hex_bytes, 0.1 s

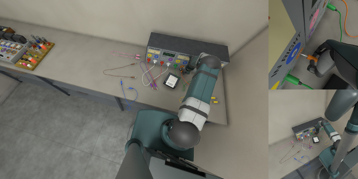R 481 878 601, -45 78 43, 77 59 -26, 2, tips 18 34 106, 19 58 107, 7 45 63. Base. Camera 1756, 0 91 41, 100 0 0

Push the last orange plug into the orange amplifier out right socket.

800800800800800800FFF800800800800800800800800800800800800
